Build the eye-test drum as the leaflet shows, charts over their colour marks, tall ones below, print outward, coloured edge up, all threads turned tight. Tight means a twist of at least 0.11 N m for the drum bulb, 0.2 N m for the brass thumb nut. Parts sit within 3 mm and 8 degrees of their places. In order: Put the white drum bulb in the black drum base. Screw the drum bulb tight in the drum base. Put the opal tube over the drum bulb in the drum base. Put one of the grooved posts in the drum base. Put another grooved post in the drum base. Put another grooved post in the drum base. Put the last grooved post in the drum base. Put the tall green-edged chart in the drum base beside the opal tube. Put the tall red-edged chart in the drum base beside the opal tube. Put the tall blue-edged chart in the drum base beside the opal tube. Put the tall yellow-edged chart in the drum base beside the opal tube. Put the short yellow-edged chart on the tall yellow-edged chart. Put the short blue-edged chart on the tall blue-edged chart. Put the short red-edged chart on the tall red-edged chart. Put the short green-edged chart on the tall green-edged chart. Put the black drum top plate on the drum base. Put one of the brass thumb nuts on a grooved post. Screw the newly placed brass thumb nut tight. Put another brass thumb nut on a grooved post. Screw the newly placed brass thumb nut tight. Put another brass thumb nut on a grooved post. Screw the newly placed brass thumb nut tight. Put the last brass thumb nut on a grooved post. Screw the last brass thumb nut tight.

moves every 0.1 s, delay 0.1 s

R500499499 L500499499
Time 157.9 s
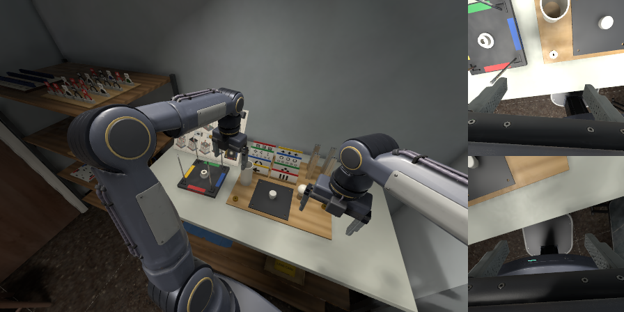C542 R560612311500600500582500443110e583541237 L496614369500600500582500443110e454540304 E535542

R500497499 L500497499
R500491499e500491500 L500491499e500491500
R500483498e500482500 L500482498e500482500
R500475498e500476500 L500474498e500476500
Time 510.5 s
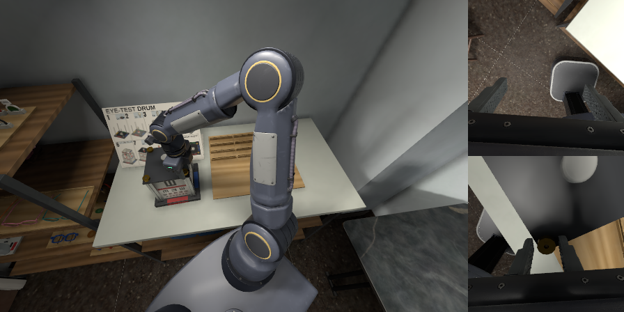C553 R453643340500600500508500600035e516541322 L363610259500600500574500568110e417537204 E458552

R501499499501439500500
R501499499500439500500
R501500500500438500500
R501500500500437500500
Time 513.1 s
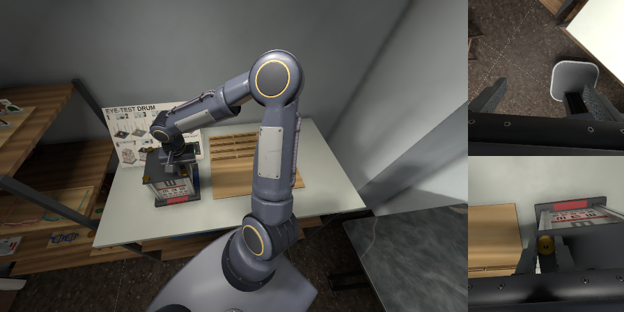C553 R453643340500600500400500496023e521545330 L363610259500600500574500568110e417537204 E458552

R501499499500561500500
R501499499500562500500
R501499499500561500500
R501500499500562500500
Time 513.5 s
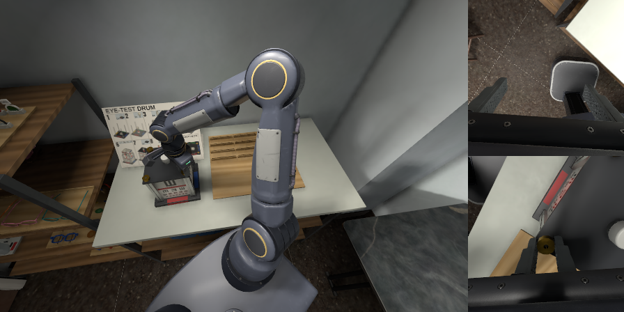C553 R453643340500600500432500574023e519543326 L363610259500600500574500568110e417537204 E458552

R501500499500562500500
R501500499500563500500
R501500499500561500500
R501499500500562500500
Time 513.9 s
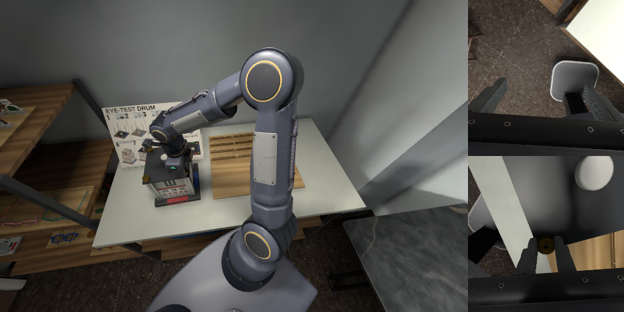C553 R453643340500600500513500599023e517541323 L363610259500600500574500568110e417537204 E458552

R501500500500562500500
R501500500500563500500
R501500500500562500500
R501500500500562500500
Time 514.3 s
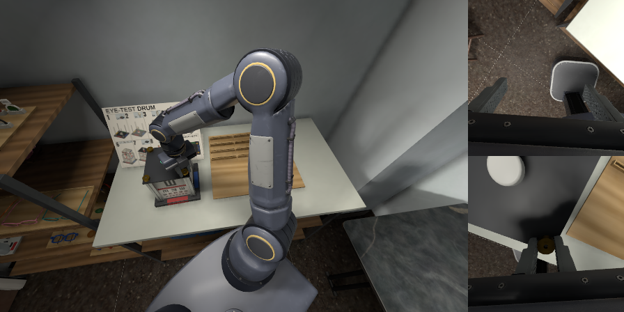C553 R453643341500600500585500553023e514539319 L363610259500600500574500568110e417537204 E458552

R501500500500562501500
R501500500500559501500
R501500500500548500500
R501499500500533500512
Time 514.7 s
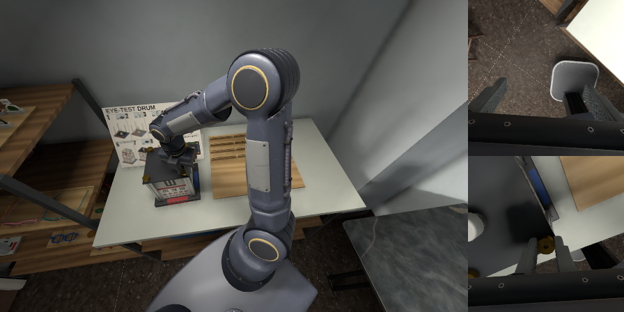C553 R453643341500600500596500471023e512538315 L363610259500600500574500568110e417537204 E458552

R501499500500504500500
R501499500500478500500
R501500499500456500500
R501500499500444500500
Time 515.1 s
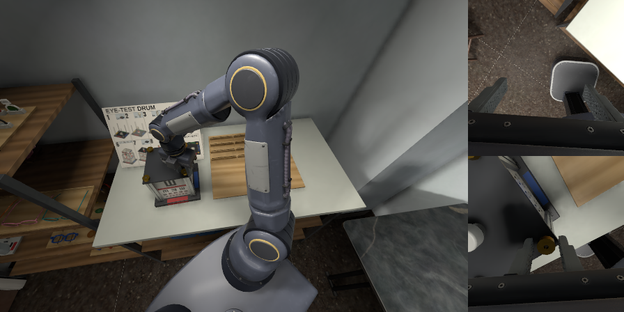C553 R453643341500600500597500475035e511538315 L363610259500600500574500568110e417537204 E458552

R501499499500440500500
R501499500500438500500
R501499499500437500500
R501500499500438500500
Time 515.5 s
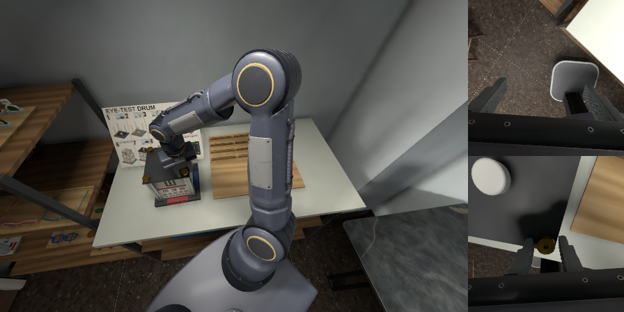C553 R453643341500600500583500556035e514539318 L363610259500600500574500568110e417537204 E458552

R501500499500438500500
R501500500500438500500
R501499500500438500500
R501499499500438500500e507506512
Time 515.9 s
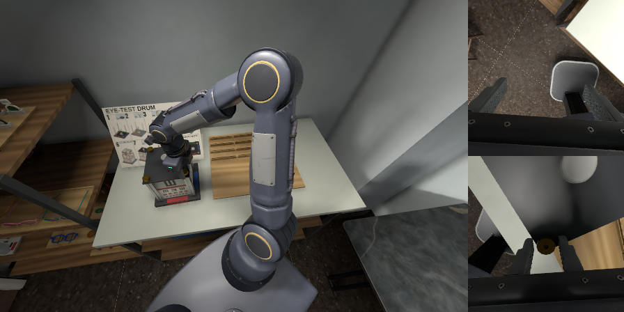C553 R453643341500600500509500600035e516541322 L363610259500600500574500568110e417537204 E458552

R501499499500439500500
R501500500500439500500
R501500500500438501500
R501500499500437501500
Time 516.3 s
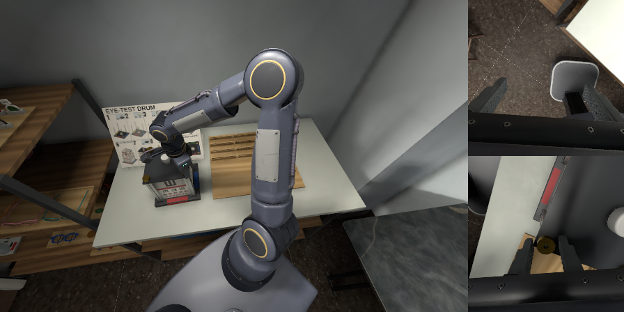C553 R453643341500600500429500570035e518543326 L363610259500600500574500568110e417537204 E458552

R501499499501439500500
R501499499501439500500
R501499500500438500500
R501500500500439500500
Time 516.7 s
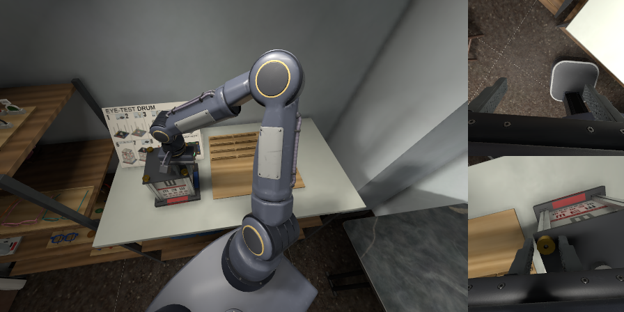C553 R453643340500600500400500490035e521545330 L363610259500600500574500568110e417537204 E458552

R501500500500438500500
R501500499500440500479
R501499499500451500500
R501499499500466500500
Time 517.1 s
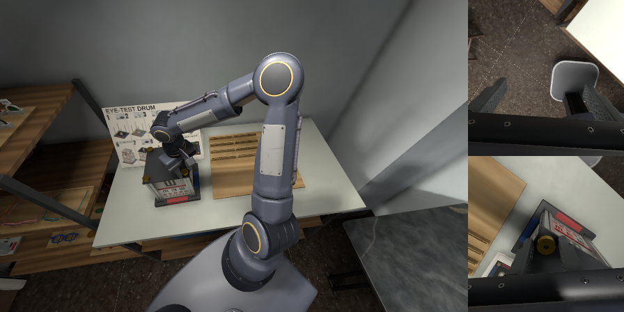C553 R453643340500600500441500419035e523548334 L363610259500600500574500568110e417537204 E458552

R500499499500482500500
R501500500500493500500
hold
hold
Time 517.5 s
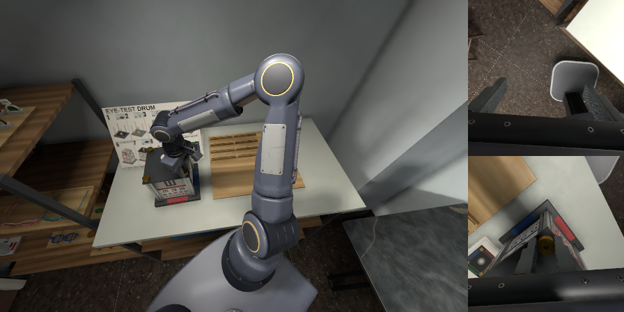C553 R453643340500600500462500408023e524550335 L363610259500600500574500568110e417537204 E458552

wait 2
R500500500501514500500
R500500500500530500500
R500500500500546501500
R501500500500557500500
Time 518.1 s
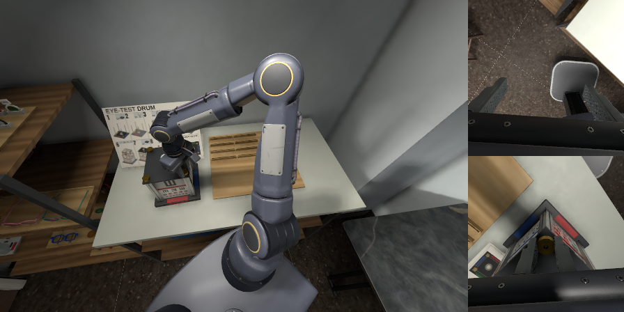C553 R453643340500600500445500416023e523549335 L363610259500600500574500568110e417537204 E458552

R501500500500561500500
R501500500500563500500
R501500500500562500500
R501500500500562500500
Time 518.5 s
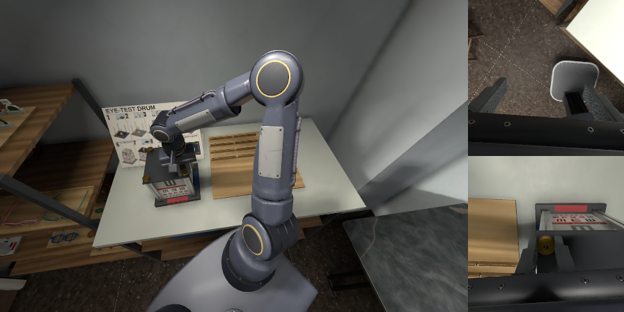C553 R453643340500600500401500484023e521546330 L363610259500600500574500568110e417537204 E458552

R501500500500561500500
R501500500500563500500
R501500500500563500500
R501500500500562500500
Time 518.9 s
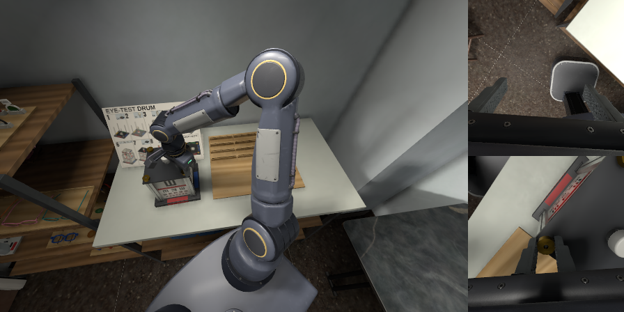C553 R453643340500600500425500566023e519543326 L363610259500600500574500568110e417537204 E458552

R501500500500562500500
R501500500500562500500
R501500500500562500500e495497495
R501500499500561500500
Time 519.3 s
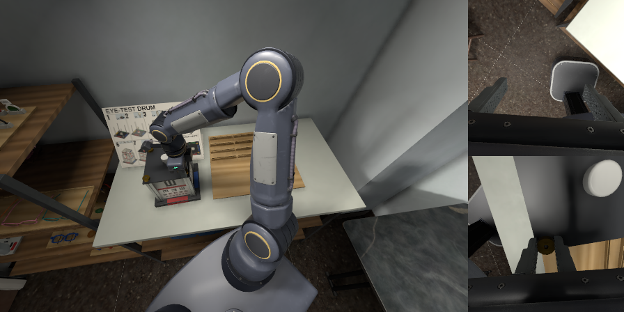C553 R453643341500600500503500600023e516541322 L363610259500600500574500568110e417537204 E458552

R501500499500561500500
R501500499500561500500
R501500499500563500500
R501500499500562500500
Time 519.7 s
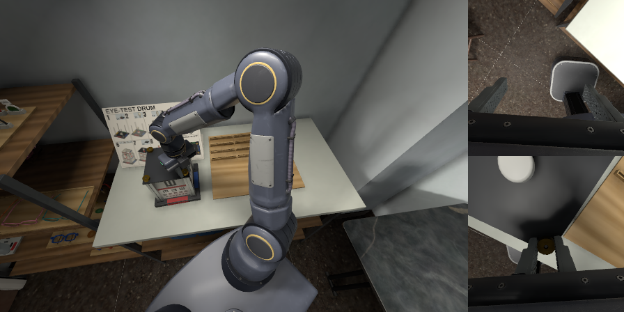C553 R453643341500600500578500562023e514539319 L363610259500600500574500568110e417537204 E458552

R501500499500561500500
R501500499500559501500
R501500499500548501500
R501500499500532501512
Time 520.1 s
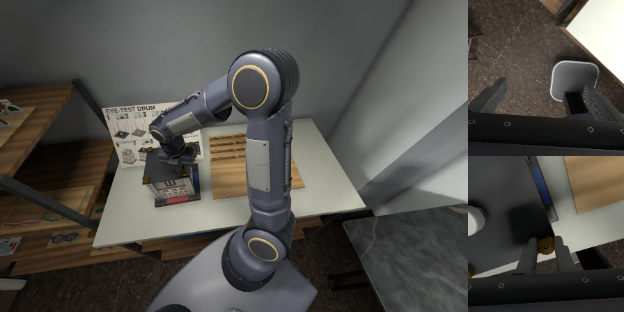C553 R453643341500600500598500480023e512538315 L363610259500600500574500568110e417537204 E458552

R501500499500504500500
R501500499500477500500
R501500499500456500500
R501500499500445500500
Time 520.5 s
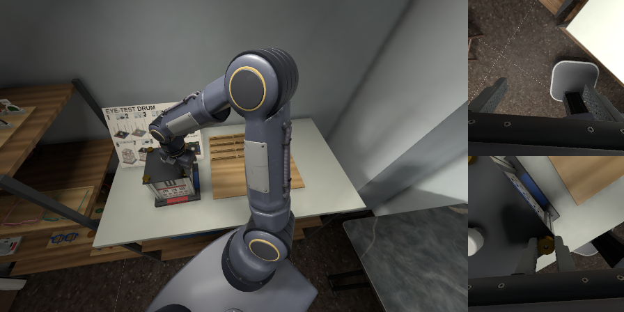C553 R453643341500600500595500468023e511538315 L363610259500600500574500568110e417537204 E458552

R501499500500439500500
R501499500500438500500
R501499500500439500500
R501500499500439500500
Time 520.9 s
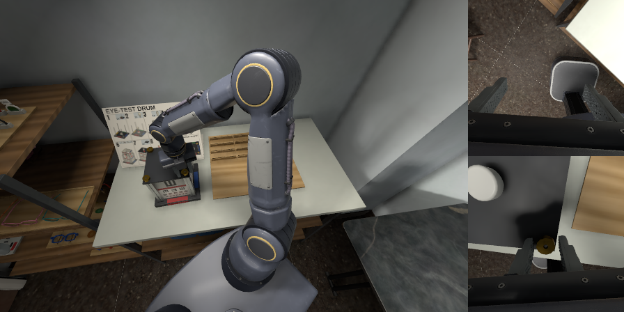C553 R453643340500600500588500548035e514539318 L363610259500600500574500568110e417537204 E458552

R501500500500438500500
R501499500500438500500
R501499500500438500500
R501499499500437500500
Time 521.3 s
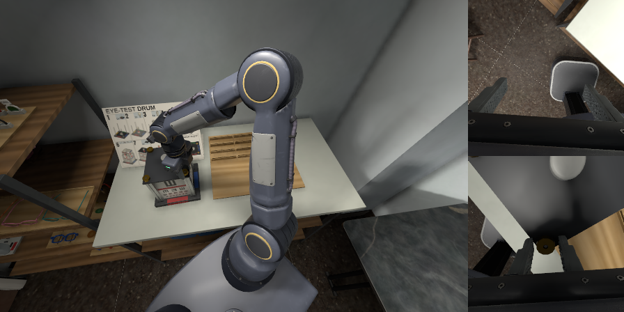C553 R453643341500600500520500598035e516541322 L363610259500600500574500568110e417537204 E458552

R501500499500438500500
R501500499500438500500
R501500499500439500500
R500499500501437500500
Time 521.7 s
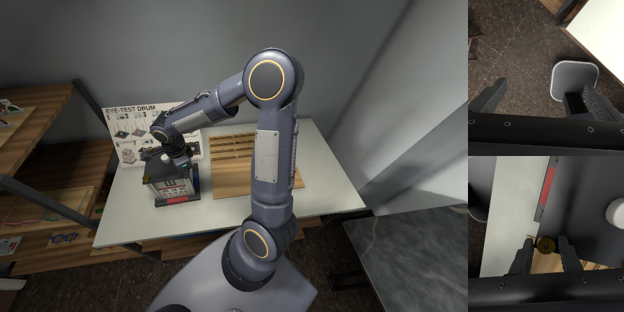C553 R454643340500600500438500578035e518543326 L363610259500600500574500568110e417537204 E458552

R500499500501437500500e507508512
R501499500500437500500
R502500499500438500500
R501500499500438500500
